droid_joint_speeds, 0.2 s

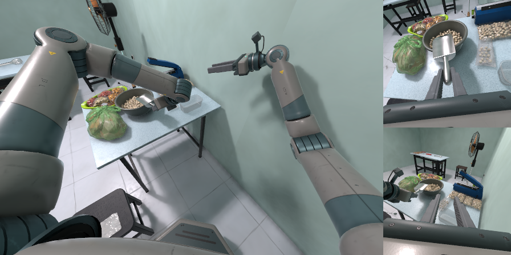R joints 62 16 -30 84 -99 68 -25, 774 21 324, 33 88 -35, 93 -36 -4, 38. L joints 104 27 -120 108 -115 101 134, 653 291 148, 35 65 -68, 82 -56 -11, 21. Torso joints 588. Camera 135 13 602, 66 11 -74, 17 -99 0

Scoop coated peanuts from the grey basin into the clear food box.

[0.03, -0.11, -0.35, -0.16, -0.72, -0.08, 0.50, 0.70, 0.10, 0.29, -0.04, -0.36, 0.08, -0.27, -0.88, 1.00, 0.001]
